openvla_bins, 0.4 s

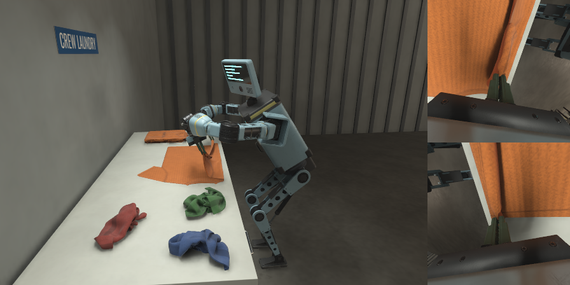R -12 -26 2223, 40 87 29, -91 40 6, 3. L -62 57 1711, 41 87 29, 91 -41 -7, 4. Base. Camera 1489, -2 -96 -29

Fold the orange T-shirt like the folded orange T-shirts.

120 136 130 129 133 110 12 104 156 135 129 134 110 13 128 128 128
